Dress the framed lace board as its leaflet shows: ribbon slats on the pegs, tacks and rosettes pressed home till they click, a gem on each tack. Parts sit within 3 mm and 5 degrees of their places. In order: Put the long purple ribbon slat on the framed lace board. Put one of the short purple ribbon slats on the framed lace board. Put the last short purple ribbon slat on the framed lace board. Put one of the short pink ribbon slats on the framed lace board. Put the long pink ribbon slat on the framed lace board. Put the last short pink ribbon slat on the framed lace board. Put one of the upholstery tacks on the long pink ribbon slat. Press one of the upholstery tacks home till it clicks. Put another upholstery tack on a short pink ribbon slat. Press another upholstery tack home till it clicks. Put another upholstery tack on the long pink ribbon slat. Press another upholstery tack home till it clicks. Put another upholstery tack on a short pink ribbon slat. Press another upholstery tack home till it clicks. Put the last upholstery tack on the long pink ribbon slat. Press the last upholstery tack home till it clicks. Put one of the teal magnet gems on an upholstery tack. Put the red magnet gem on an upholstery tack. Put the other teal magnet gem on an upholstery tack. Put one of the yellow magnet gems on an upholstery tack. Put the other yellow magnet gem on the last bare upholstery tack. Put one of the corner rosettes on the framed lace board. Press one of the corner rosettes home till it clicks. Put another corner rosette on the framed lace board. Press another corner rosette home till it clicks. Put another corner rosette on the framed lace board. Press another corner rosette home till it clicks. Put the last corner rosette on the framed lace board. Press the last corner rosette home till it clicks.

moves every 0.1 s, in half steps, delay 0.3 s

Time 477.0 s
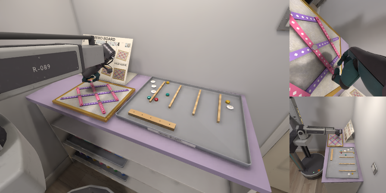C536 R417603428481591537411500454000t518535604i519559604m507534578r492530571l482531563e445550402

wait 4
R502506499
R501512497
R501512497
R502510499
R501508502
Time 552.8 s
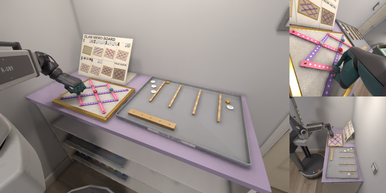C536 R406606402500600500599500510000t518539603i519557603m506536587r491532578l482532570e386549373

Rt500498502
R506502500
R506502504
Rt500498502
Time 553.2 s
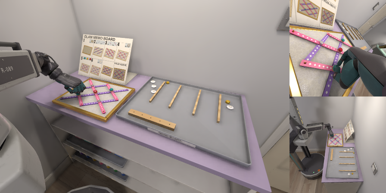C536 R406606402501600500599499510000t517540603i519558603m506536587r491532578l482532570e386549373

R502504506
R499504504t500497503
R499502503
R497502499
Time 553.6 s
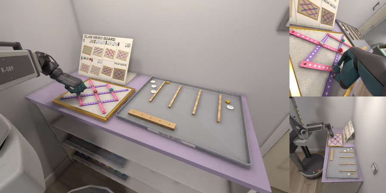C536 R406606403500600500599500510000t517539603i519558603m506536587r491532578l482532570e386549373

R499504498
R501504497t501497503
R504504499t501498502
R506504500t501501500
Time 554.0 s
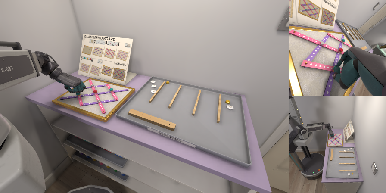C536 R405606403500600500599500510000t517539603i519558603m506536587r491532578l482532570e386549374

R507500502t500502499
R507494502t500501498i500502501
R504490501t500497498i499505501
R502486499t500492500i499508501
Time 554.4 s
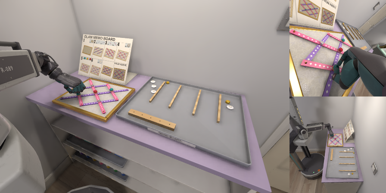C536 R405606402500600500599500510000t518536606i519557603m506536587r491532578l482532570e386549373

R502488499t499490500i498510501
R503494501t500492501
Rt500496500
hold
